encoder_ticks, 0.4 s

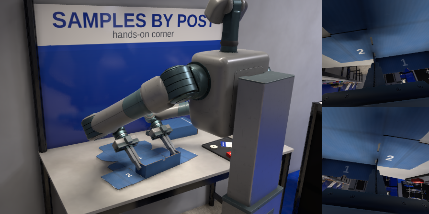R joints 52 20 -77 70 98 -111 53, 430 -121 853, -80 1 -60, 0 -100 -1, 2. L joints 56 20 -85 70 104 -106 53, 428 119 854, -80 0 -60, 1 -100 -1, 2. Torso joints 837. Base. Camera -625 965 1589, 70 -65 -30, -67 -74 3
2640,2270,1175,2842,3160,781,2652,2,2690,2275,1076,2843,3230,837,2654,2,837,0,0,2048

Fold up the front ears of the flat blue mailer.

2640,2266,1173,2835,3158,778,2653,24,2688,2277,1077,2840,3231,839,2654,30,837,0,0,2048
